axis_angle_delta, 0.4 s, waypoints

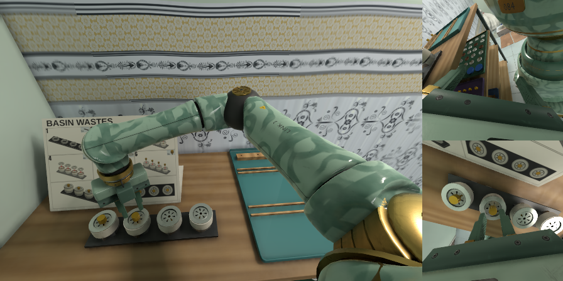R 522 -102 102, 0 0 -100, -12 -99 0, 29. L 272 37 -18, -35 -82 -45, -53 57 -63, 110. Base. Head -43 33. Camera 169 -61 505, 61 -57 -54, -68 -73 0

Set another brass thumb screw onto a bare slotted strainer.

right position: 0.0 0.0 0.1; rotation: -0.43 0.89 0.13 0.1
left position: 0.0 0.0 0.0
base: -0.2 -0.2 0.0
